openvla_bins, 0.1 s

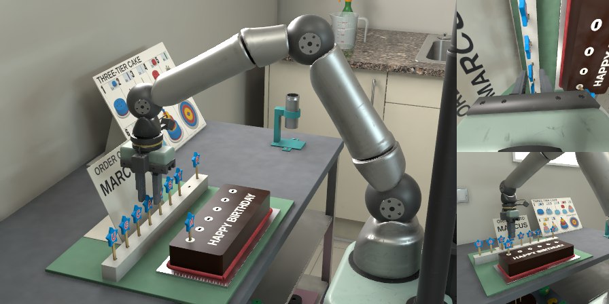R -175 100 1558, 0 92 39, 93 14 -33, 26. Camera 1688, 0 -92 -39

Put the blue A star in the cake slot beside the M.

128 132 130 128 128 128 60
